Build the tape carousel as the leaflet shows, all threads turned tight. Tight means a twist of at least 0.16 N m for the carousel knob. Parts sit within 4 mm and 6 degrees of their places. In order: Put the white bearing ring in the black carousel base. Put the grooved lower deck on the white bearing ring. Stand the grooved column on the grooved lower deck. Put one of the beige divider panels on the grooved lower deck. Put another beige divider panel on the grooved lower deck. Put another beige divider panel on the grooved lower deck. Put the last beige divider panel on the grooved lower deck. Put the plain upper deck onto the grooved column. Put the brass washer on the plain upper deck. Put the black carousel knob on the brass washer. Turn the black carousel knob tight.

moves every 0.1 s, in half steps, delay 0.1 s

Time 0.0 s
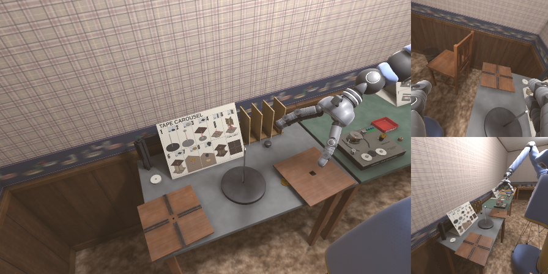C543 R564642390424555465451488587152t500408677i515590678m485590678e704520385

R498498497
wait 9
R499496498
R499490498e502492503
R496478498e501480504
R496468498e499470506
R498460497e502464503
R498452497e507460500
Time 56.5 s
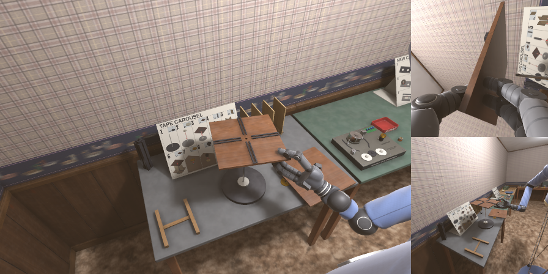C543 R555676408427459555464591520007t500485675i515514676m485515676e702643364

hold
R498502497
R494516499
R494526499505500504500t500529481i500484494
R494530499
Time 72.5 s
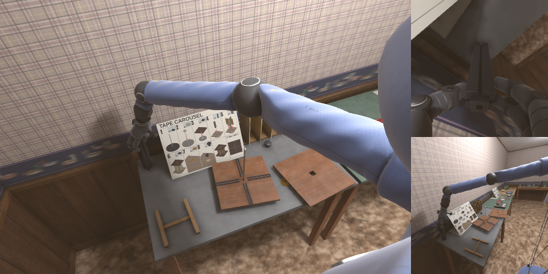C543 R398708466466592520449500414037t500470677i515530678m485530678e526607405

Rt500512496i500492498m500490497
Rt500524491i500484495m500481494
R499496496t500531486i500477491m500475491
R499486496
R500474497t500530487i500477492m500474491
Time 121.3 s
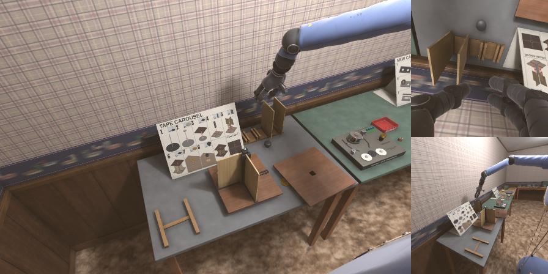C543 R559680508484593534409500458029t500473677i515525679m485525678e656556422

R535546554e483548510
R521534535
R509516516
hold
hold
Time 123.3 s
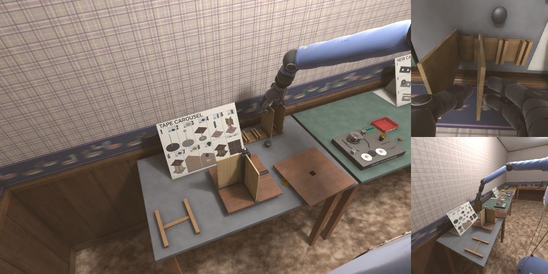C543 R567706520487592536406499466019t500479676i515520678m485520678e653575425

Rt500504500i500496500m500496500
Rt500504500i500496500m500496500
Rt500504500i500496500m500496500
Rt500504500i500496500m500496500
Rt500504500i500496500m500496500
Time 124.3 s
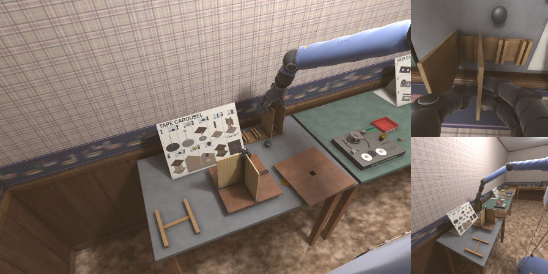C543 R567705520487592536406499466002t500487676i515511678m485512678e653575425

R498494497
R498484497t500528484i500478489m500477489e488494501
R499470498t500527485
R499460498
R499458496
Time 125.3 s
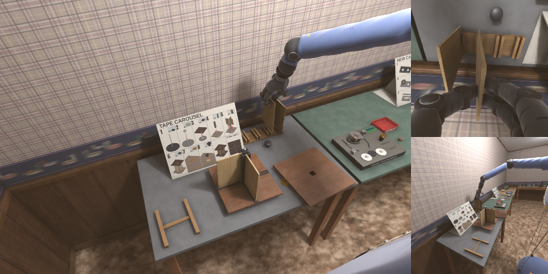C543 R567693520487593535406499466000t500489676i515511677m485511678e654566424

hold
hold
hold
R499494498
hold
hold
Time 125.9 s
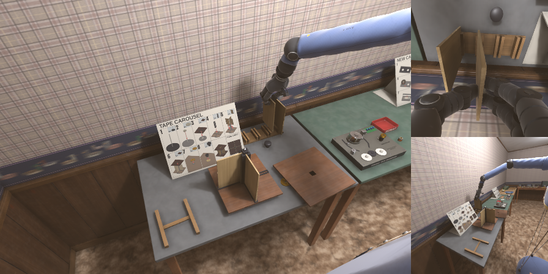C543 R567693520487593535406500466000t500489676i515511677m485511678e654566424

hold
R498480484500498500500
R496464471500494500500
R495452456500484500500e526464491
R494452448500472500500
R496454444498466501500
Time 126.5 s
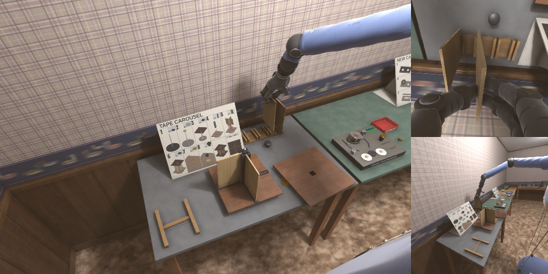C543 R567687515485593535408500461000t500489676i515511677m485511678e658561423

R495462439497464500500
R498470440497462500500
R496474441497462500500e533476488
R497478442496464501500e529478489
R494480442497462500500e524482489
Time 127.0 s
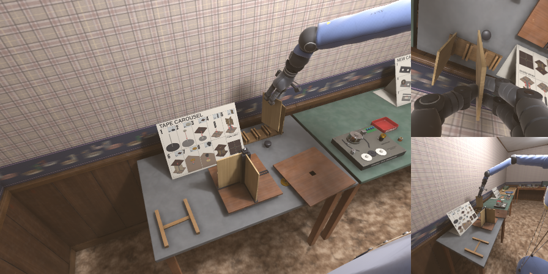C543 R566678500475593527425499433000t500489675i515511677m485511678e670551419

R493482443498462501500
R494486442497464500500e528506494
R493486443497462500500e532516496
R494488445497462500500
R491490444497462500500
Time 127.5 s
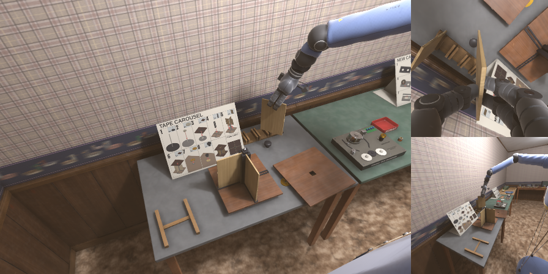C543 R565674485468593516452498412000t500489675i515511677m485511678e677549416

R488490444497464500500
R488492444497464500500
R490496443497464500500
R487498442497464500500e486490501
R485498439497462500500
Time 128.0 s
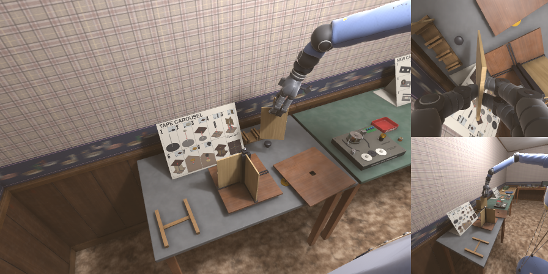C543 R563673470465594503484497401000t500489675i515511677m485511678e679546415

R480498440499462498500
R478502439499464498500
R474506435498464497500
R470508433496464498500
R462510431497470500500e459496508
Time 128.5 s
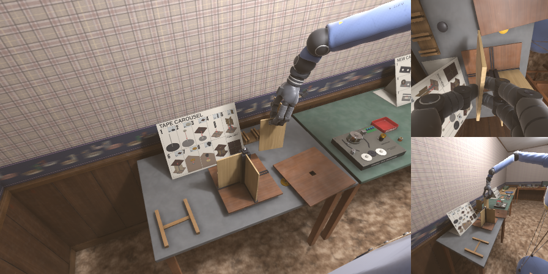C543 R558674454467594490518496402000t500489675i515511677m485511678e674542415

R456514430500478500500e457500509
R457514442500488500500e464506509
R463512457e474514509
R479506478e485514506
R493500490500500500500e495508504
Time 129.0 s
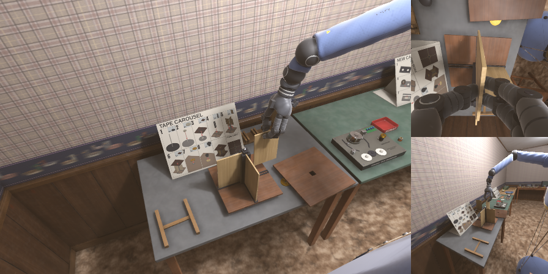C543 R548678439470594484534495406000t500489675i515511677m485511678e665541417

hold
hold
hold
hold
R496498498
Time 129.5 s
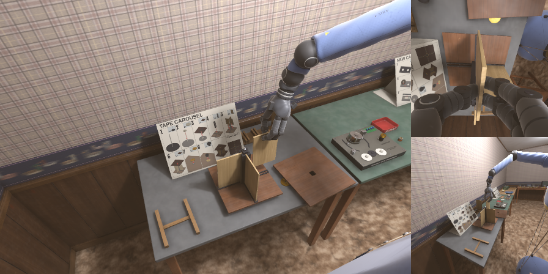C543 R548679438470594483534494406000t500489675i515511677m485511678e664542417

hold
hold
hold
R484504495499498498500
R470512493497496500500
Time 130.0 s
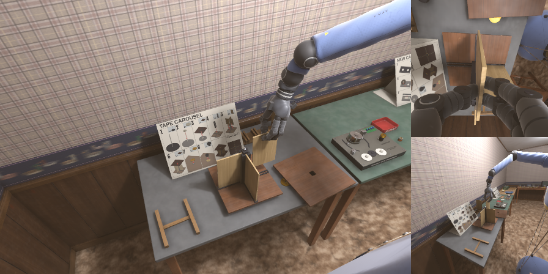C543 R547679438470594483534494406000t500489675i515511677m485511678e664542417

R470520493
R482520496
R492520493
R498518494
R497520492
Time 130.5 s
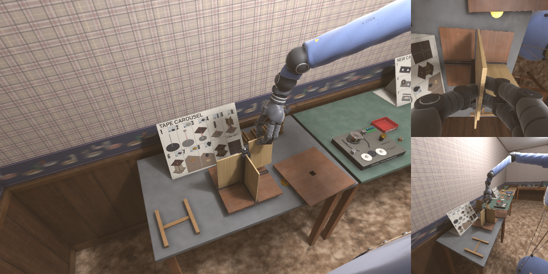C543 R543684437471594482536493407000t500489675i515511677m485511678e659546419

R497522492
R495522494
R498522497
R499520498
R499518498501500502500
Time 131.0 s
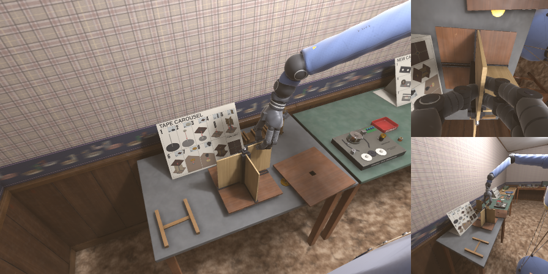C543 R542691436470594482536493407000t500489675i515511677m485511678e658550421

R497510500e497508502
hold
hold
hold
R498504497
R496510495498500501500
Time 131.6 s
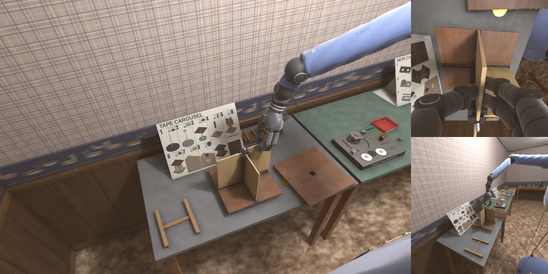C543 R542693436470594482536494407000t500489675i515511677m485511678e657552421

R496512495t500526486i500477489
R496510495500500503500
R498506497
R498502497500500503500
R498500497499500506500
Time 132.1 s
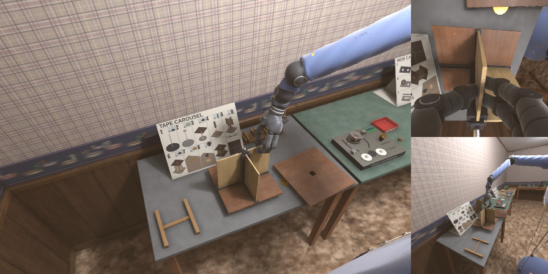C543 R542696436468593481536493407000t500489676i515511678m485511678e658555422

R498502497
R498506497
R496508498
hold
hold
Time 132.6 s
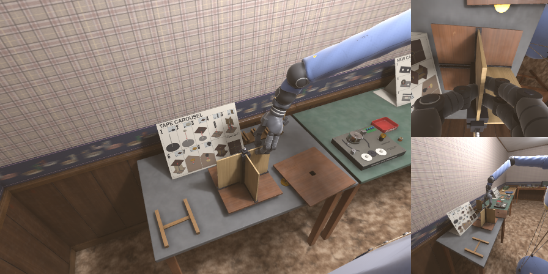C543 R542698436466592480536494407000t500489676i515511677m485511678e659557422

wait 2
Rt500514494i500488495m500488495
Rt500499500i500499500m500499500
Rt500499500i500501500m500501500
Rt500498500i500503500m500503500
Rt500497500i500504500m500504500
R498500497t500493500i500508500m500507500
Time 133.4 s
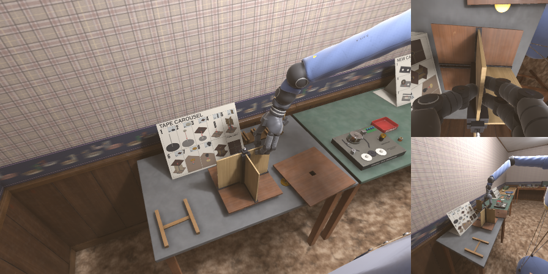C543 R541698436466592480536494407004t500486676i515513678m485513678e659557422

Rt500493500m500507500
Rm500505500
hold
hold
R499490498t500497500i500503500m500503500
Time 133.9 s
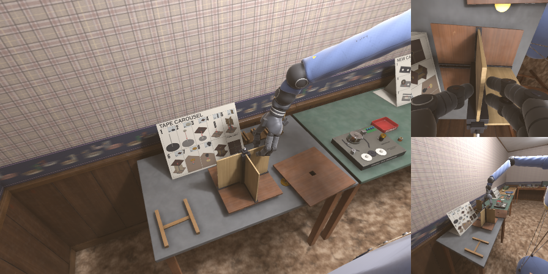C543 R541698436466592480536494407019t500479676i515520678m485520678e659557422

R499480498
R498466497t500497500
R499456496
R499448498
R499446498e504470492
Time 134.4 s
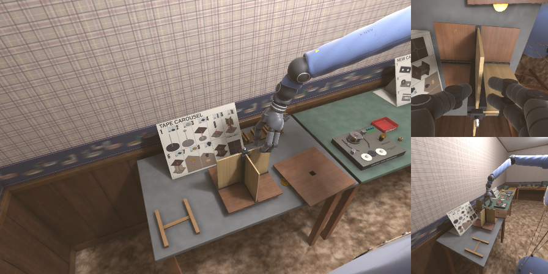C543 R541691436466592481536494407025t500476676i515523678m485523678e661554421

R498460497e498476494
R498480497
hold
R499498498
hold
